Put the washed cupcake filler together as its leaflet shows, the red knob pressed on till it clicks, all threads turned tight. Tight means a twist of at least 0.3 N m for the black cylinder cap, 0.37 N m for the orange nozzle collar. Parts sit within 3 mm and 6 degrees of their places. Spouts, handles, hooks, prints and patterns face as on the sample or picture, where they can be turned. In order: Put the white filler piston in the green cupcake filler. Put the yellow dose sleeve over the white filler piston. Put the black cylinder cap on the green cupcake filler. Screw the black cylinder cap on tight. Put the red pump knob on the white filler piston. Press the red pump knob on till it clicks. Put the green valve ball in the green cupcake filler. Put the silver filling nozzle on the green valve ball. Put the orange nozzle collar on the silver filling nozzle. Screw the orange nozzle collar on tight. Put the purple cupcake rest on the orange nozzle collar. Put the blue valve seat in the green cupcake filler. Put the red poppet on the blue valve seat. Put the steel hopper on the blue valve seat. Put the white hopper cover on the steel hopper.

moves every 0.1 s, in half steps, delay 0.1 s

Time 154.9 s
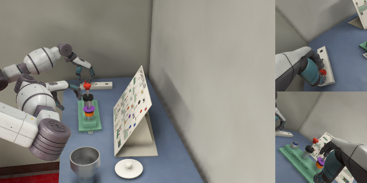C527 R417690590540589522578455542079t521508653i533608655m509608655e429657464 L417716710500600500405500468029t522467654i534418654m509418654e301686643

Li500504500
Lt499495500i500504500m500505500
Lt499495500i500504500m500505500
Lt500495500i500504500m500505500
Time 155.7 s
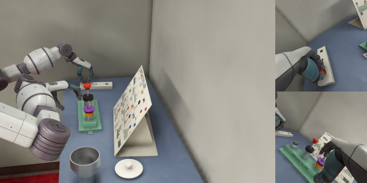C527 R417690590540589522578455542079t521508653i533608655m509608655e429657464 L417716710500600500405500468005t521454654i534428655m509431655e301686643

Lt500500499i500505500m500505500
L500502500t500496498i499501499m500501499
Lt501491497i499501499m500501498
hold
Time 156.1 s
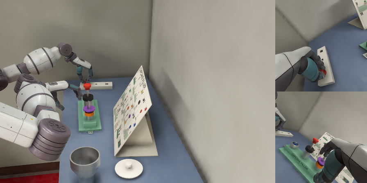C527 R417690590540589522578455542079t521508653i533608655m509608655e429657464 L417716710500600500405500468003t521455653i534430654m509433655e301687643

L500486500t501492498
L500462500t500494498m499502499
L501434490503508497500i499504499m499503499
L503418470509520490500
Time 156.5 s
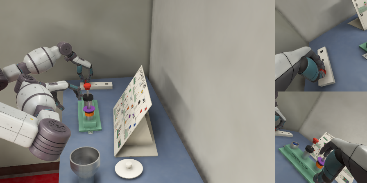C527 R417690590540589522578455542079t521508653i533608655m509608655e429657464 L417712710500600500405500468002t521452653i534428655m509432654e300685644

L507422444514530488500
L511432422517534486500e476510491
L516448405514534490500
L522460392511536493500
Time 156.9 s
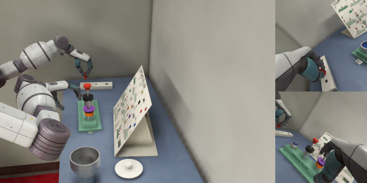C527 R417690590540589522578455542079t521508653i533608655m509608655e429657464 L419695695510599510401511492001t521452653i534429655m509433654e295686644

L524472388509538499500
L524480386505538504500
L524486386500536508500e525498501
L527492385495536511500e539496501
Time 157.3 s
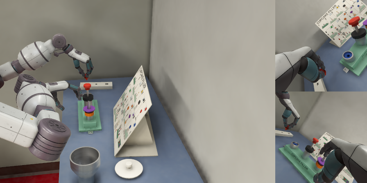C527 R417690590540589522578455542079t521508653i533608655m509608655e429657464 L424691676512598513402511514001t521452653i534429655m509433654e296686644

L527502389489536515500e548496500
L527510397487534517500e554494500
L524520415487530517500
L516530440488524513500
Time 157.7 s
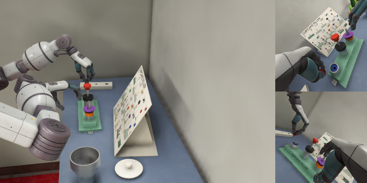C527 R417690590540589522579455542079t521508653i533608655m509608655e429657464 L429692652503600504408502539001t521452653i534429655m509433654e306685643

L510524467491516508500
L504514487
hold
hold
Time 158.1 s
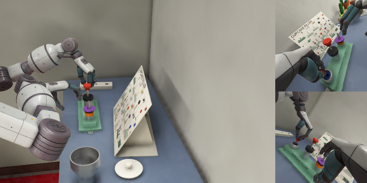C527 R417690590540589522578455542079t521508653i533608655m509608655e429657464 L430695648500600500411500545001t521452653i534429655m509433654e308685643

hold
hold
L499516504494500498500
L496528505489500495500
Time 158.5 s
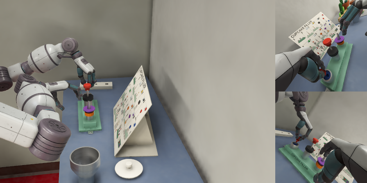C527 R417690590540589522578455542079t521508653i533608655m509608655e429657464 L430697648501600498411502545001t521452653i534429655m509433654e308686642

L496534505489500495500
L499524504493500496500
L500518500
L501516498t501495499i499504498m500501500
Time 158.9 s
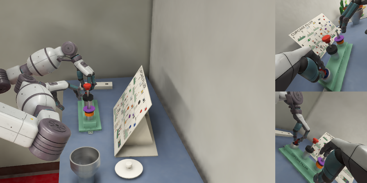C527 R417690590540589522578455542079t521508653i533608655m509608655e429657464 L430702649503600493411506545001t521452653i534429655m509433654e306688640

L501516498
L500516500
L500512500
Lt501497499i500503499
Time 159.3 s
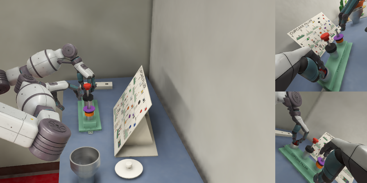C527 R417690590540589522578455542079t521508653i533608655m509608655e429657464 L430705648503600493411506545002t521452653i533429654m509432654e305689639

hold
hold
hold
L500500500500496500500t500498500i499501500m501500500
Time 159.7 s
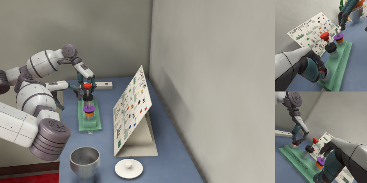C527 R417690590540589522578455542079t521508653i533608655m509608655e429657464 L430705648503600493411506545002t521453653i534429654m509432654e305689639

L500500500500494500500t499500500i499500500m500499500
L500500500500492500500t500501500i500499500
L500500500500494500500
L500500500500496500500t500501500i500499500m500499500
